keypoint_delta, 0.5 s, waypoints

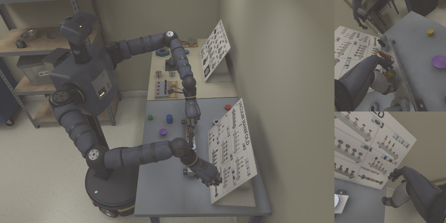R 100 909 527, 0 100 0, 95 0 -33, 58, tips 15 11 124, 24 83 125, 6 84 125, -10 40 66, -21 39 60. L 56 975 906, 0 100 0, -10 0 100, 46, tips 15 -16 125, 24 -77 125, 6 -77 126, -10 -40 62, -22 -39 57. Base. Camera 1062, -5 69 72, 100 7 0

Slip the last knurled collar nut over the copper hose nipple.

R500500500496500501504500498t500500500i500500500m500500500r500500499l500500500 L502452501498500511501500488t500506500i500494500m500494500r500500503l500500502 B500500500
